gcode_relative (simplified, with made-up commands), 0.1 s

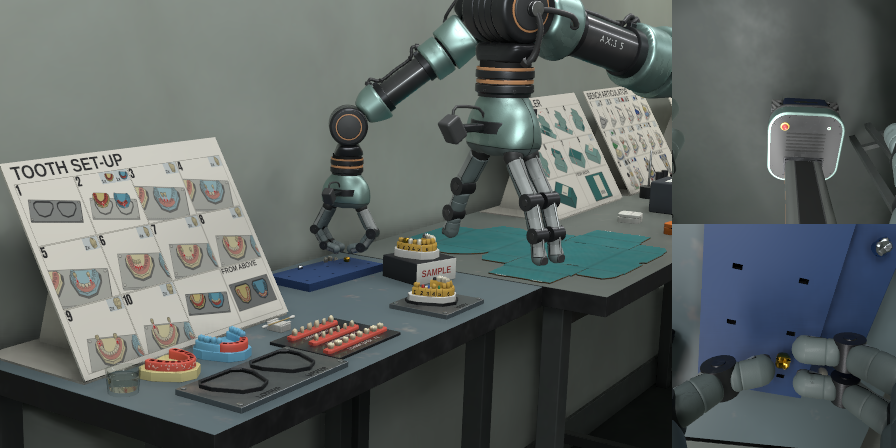R 219 -639 851, 0 0 -100, 54 -84 0, 10, tips 0 -14 129, 12 13 130, -12 13 131. L 572 144 1061, 0 0 -100, 0 -100 0, 126, tips 0 75 145, 12 -74 147, -12 -74 147. Base. Camera 1363 995 1293, -56 -81 -19, -83 56 2

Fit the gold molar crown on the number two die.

T1 G91 G1 X-1.0 Y-0.5 Z-3.0 A0.0 B0.0 C0.0 S10.0
